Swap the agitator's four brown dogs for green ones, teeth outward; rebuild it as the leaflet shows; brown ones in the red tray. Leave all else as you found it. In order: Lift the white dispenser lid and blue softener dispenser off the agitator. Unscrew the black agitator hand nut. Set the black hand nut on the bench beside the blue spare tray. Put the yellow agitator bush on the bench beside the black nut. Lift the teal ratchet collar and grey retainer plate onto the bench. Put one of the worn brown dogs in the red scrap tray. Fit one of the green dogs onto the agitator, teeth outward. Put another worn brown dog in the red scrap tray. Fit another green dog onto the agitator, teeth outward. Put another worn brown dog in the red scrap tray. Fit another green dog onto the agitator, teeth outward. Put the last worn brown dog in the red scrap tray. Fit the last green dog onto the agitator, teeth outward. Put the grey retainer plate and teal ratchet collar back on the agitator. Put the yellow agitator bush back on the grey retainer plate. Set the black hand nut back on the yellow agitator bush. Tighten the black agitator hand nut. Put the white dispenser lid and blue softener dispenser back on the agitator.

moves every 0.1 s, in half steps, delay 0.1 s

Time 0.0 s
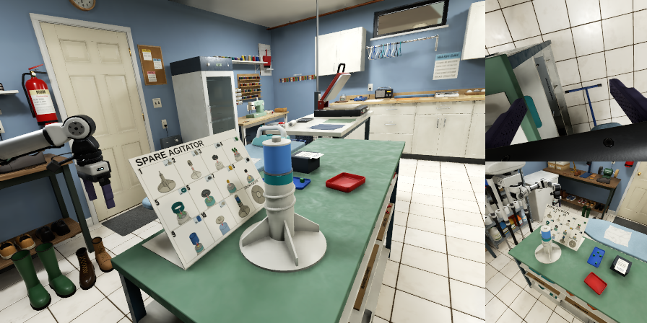C516 R385571418500600499420500560110e304530382

hold
R500494500
R500480500e500482500
R500464500e500464500
R500452500e500452500
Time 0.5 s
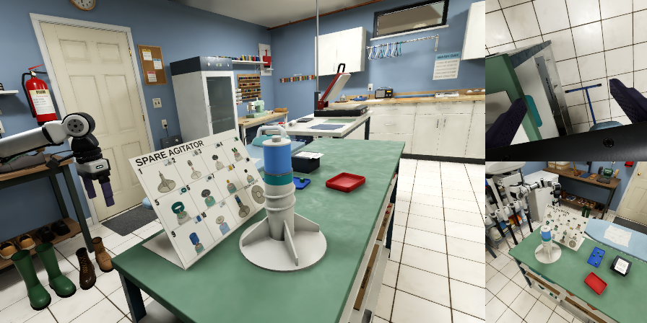C516 R385567418500600499420500560110e304526382

R500448500e500450500
R500450500e500452500
R500460500e500458500
R500476500e500470500
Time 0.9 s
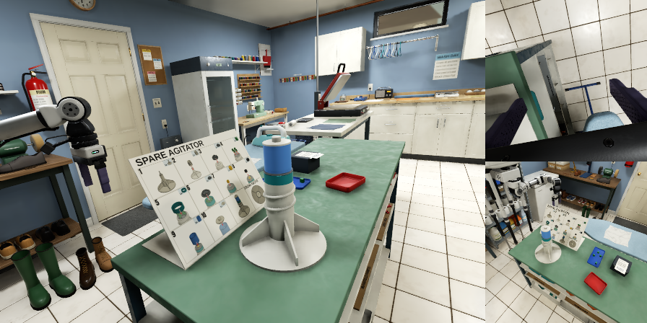C516 R385557418500600499420500560110e304517382

hold
hold
hold
hold
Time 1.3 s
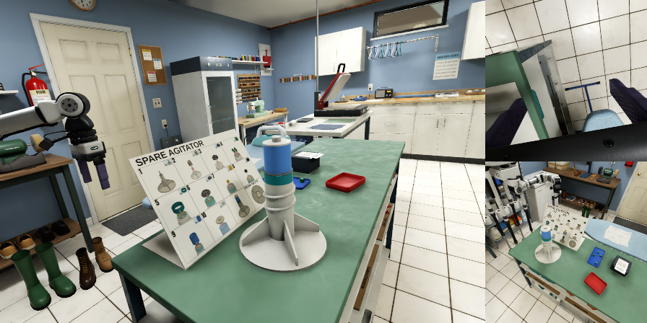C516 R385556418500600499420500560110e304515382

hold
R505484492498502502500e506468500
R509466485494504504500e512442501
R514442473489506507500e518416499
R519426463485508509500e530412502
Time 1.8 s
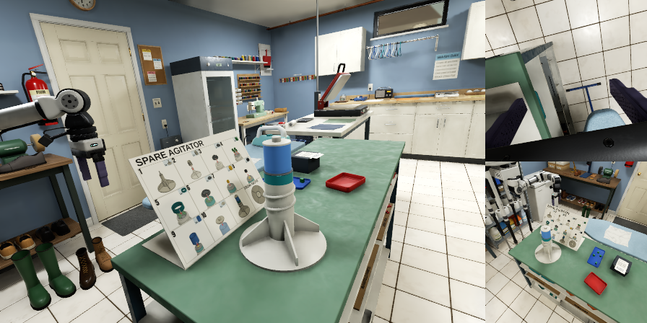C516 R386551416498600496421501561110e306505382

R525416456483510509500e538418505
R530414448481510509500e543438511
R534420440481510511500
R540428435481510511500
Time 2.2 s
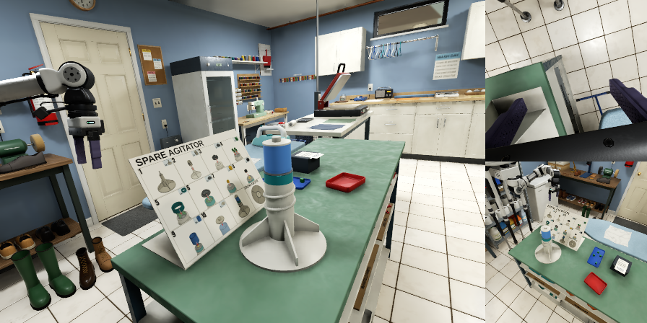C516 R391533407491598485425503566110e315490384

R545438427481510511500
R547446423481510511500
R547452425481510511500
R543456433483508509500
